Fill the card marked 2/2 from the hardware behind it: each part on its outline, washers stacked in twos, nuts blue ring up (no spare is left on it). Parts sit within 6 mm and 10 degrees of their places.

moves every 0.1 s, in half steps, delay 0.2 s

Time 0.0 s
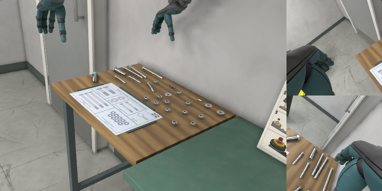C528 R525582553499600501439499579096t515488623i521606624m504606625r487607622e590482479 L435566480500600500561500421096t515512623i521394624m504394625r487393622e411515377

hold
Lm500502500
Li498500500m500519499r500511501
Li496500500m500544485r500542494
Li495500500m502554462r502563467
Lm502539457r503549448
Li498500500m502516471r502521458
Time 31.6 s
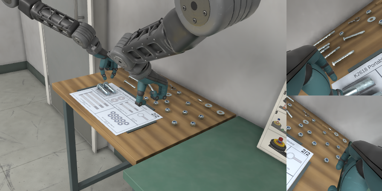C528 R512611453500600500578500562022t516521606i517573608m506543574r490540566e529516367 L473629549500600499422500437010t514471624i515435625m507457569r490460563e372550565

L546498593500498500500m500500502r500500502
L544498593500496500500m499500502
L544500591m499500502
L542502583m500500502
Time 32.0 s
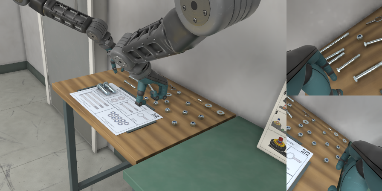C528 R512611453500600500578500562022t516521606i517573608m506543574r490540566e529516367 L482629567500600499423499436010t515471624i515435625m507457571r490460566e379548571

L531506563502498500500m500500502
L519512542e522500510
L508510518m500499501
hold
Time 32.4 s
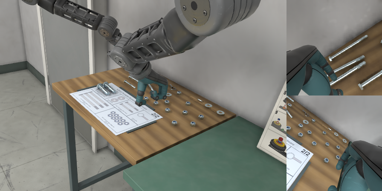C528 R512611453500600500578500562022t516521606i517573608m506543574r490540566e529516367 L489631582499600500424499435010t515471624i515435625m506457573r490460566e385548575

L500502500
hold
L502500502t500499500i500501500
L510506506i500502500
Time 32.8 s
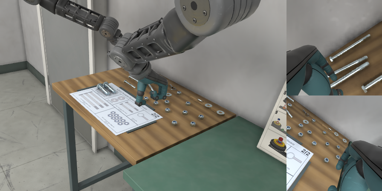C528 R512611453500600500578500562022t516521606i517573608m506543574r490540566e529516367 L489631582500600500424500435011t515471624i515435625m506456574r490460566e386548575

L518514512t500497500i500503500
L524526512t500499500i500502500
L522534512t500498500
L514532508i501502500
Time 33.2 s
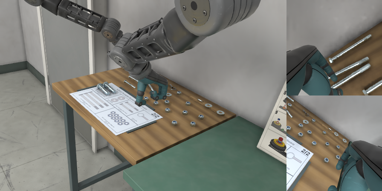C528 R512611453500600500578500562022t516521606i517573608m506543574r490540566e529516367 L492634585500600500424500435007t515469624i515438626m506456574r490460566e390550574

L504524504i500501500
L500514500
hold
Li500499500
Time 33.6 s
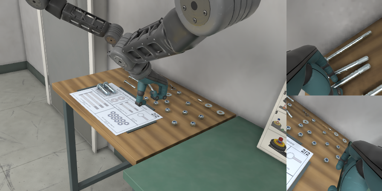C528 R512611453500600500578500562022t516521606i517573608m506543574r490540566e529516367 L495639586500600500424500435005t515468624i516439625m506456574r490460566e393552572

Li500498500
Lt499495500i500504500
Li500504500
Lt500495500i501505500
Lt501500500i501506500
Lt500499500i500503500
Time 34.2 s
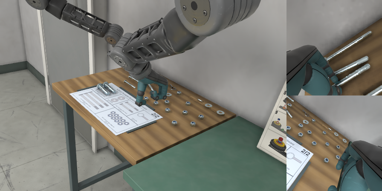C528 R512611453500600500578500562022t516521606i517573608m506543574r490540566e529516367 L495639586500600500424500435000t515464625i516442626m506456574r490460566e393552572

Lt500495498i500505498
Lt501489497i502508497m500500497r500500497
Lt501488496i502510496
L496502498m500500497r500500497
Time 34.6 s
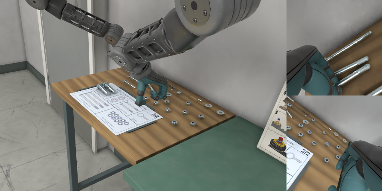C528 R512611453500600500578500562022t516521606i517573608m506543574r490540566e529516367 L495639586500600500424500435000t515464624i516443626m506456573r490460565e393552572

L498490498t501489497i502511496m500500497r500500497
L496474496m500500497
L492452484i501511496m500500497r500500497
L483444464
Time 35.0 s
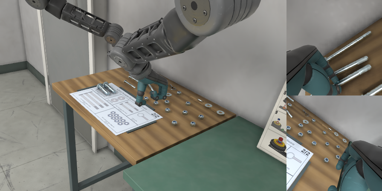C528 R512611453500600500578500562022t516521606i517573608m506543574r490540566e529516367 L494637585500600500424500435000t515462624i517443626m506456569r490460561e392551573

L471462437498502500500m500500497r500499497e464490501
L460486413e464498489
L456498403500502500500e464506477
L456500401m500500497r500499498e467510471
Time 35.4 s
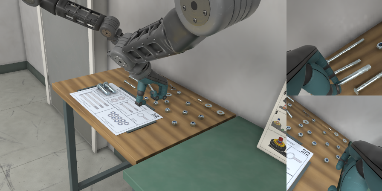C528 R512611453500600500578500562022t516521606i517573608m506543574r490540566e529516367 L488629573500600499424499435000t515463624i516443626m507456566r490459558e384549573

L456502403500502500500e469510469
L456502405e471510467
L456500403500502500500e471512465
L454500403e473512462
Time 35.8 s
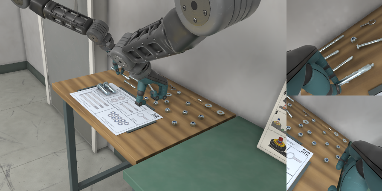C528 R512611453500600500578500562022t516521606i517573608m506543574r490540566e529516367 L478629551500600500423500436000t515463624i516443626m507456563r490458556e377551566

L454500405500502500500
L456502405
L456502405500502500500
L458506413
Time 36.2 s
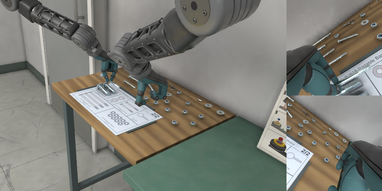C528 R512611453500600500578500562022t516521606i517573608m506543574r490540566e529516367 L468629530500600500422500437000t515463624i516443626m507456563r490458556e371554557

L471516439e493508470
L485526464500502502500
L494520486
hold
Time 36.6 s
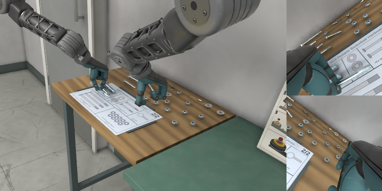C528 R512611453500600500578500562022t516521606i517573608m506543574r490540566e529516367 L462632516500600500421500438000t515463624i516443625m507456563r490458556e369556549

L500500500498500500500
hold
hold
L500510502500498500500
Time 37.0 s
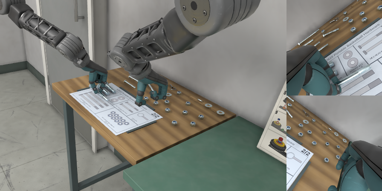C528 R512611453500600500578500562022t516521606i517573608m506543574r490540566e529516367 L462633516500600499421499438000t515463624i516443625m507456563r490458556e369556549

L500522502500496500500
L500526500500496500500
L500522500
L500512500
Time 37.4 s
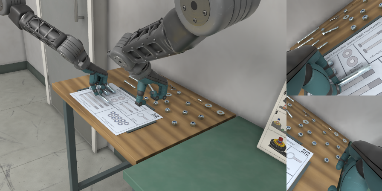C528 R512611453500600500578500562022t516521606i517573608m506543574r490540566e529516367 L462638516500600499423499437000t515463624i516443625m507456563r490458556e370557548

L500502500
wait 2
Lt501495498i501506498
L500498500t501500500i500501500
Lt500502500i500498500
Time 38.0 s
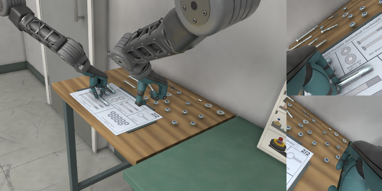C528 R512611453500600500578500562022t516521606i517573608m506543574r490540566e529516367 L462639516500600499423499437000t515463624i516443626m507456563r490458556e370557547

L500494500t500504500i500496500
L500480500i500496500
L502468504t500503500i499497500m500500502r500501502
L512462526m500500504r500501505
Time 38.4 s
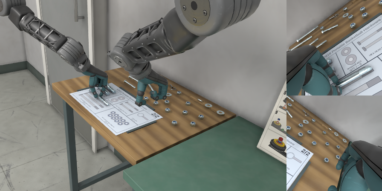C528 R512611453500600500578500562022t516521606i517573608m506543574r490540566e529516367 L462635516500600499423499437005t515467624i516439626m507456563r490458556e370557548

L525462554m500501504r500502507
L535476577500502498500m500501507e513486550
L542492587500504498500m500500505r500500505e521486554
L544498593502504500500m500499504r500500503e525486550
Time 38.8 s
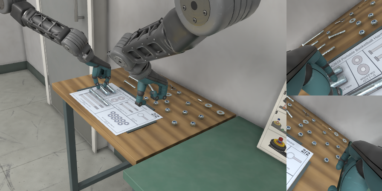C528 R512611453500600500578500562022t516521606i517573608m506543574r490540566e529516367 L466629526500600499422500437006t515468624i515438626m507457568r490460562e370554554

L544498591m500500502r500500502
L544500591500502500500m499500502r500500501
L544500591500504500500m499500502
L544498593500504500500
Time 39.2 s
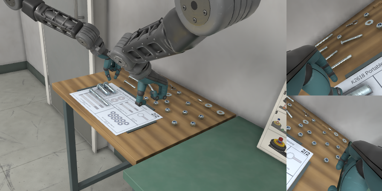C528 R512611453500600500578500562022t516521606i517573608m506543574r490540566e529516367 L476629546500600500421500439006t515468624i515438626m507457572r490460566e376552564

L544498593m500500501
L544500591500502500500e533486537
L544500589500504500500
L542500589
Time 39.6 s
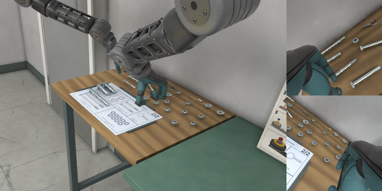C528 R512611453500600500578500562022t516521606i517573608m506543574r490540566e529516367 L486629566500600500419500441006t515468624i515438626m506457574r490460566e382549572

L538500583500502500500
L529506561
L521512542500502498500
L508510518
